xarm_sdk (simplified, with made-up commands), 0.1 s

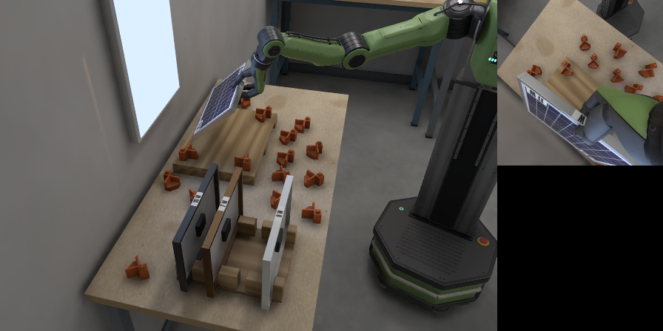R 525 -695 251, 27 -82 -51, -34 41 -84, 0, tips 14 38 123, 21 52 125, 4 51 124, -13 49 121. Base. Camera 1554 44 972, -64 -43 -64, -56 83 0
arm.set_servo_cartesian([525.1, -695.5, 250.9, -121.0, -9.8, -156.1])
arm.set_gripper_position(0)
arm.move_thumb(13.9, 37.6, 123.2)
arm.move_index(20.9, 51.6, 124.8)
arm.move_middle(3.6, 51.0, 123.6)
arm.move_ring(-12.5, 49.0, 121.4)
base.move(0.0, 0.0, 0.0)

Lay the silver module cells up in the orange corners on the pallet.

arm.set_servo_cartesian([524.2, -694.3, 238.7, -120.2, -9.6, -156.1])
arm.move_thumb(18.1, 75.6, 102.2)
arm.move_index(17.9, 23.5, 107.7)
arm.move_middle(5.4, 39.1, 116.7)
arm.move_ring(-11.7, 43.8, 119.2)
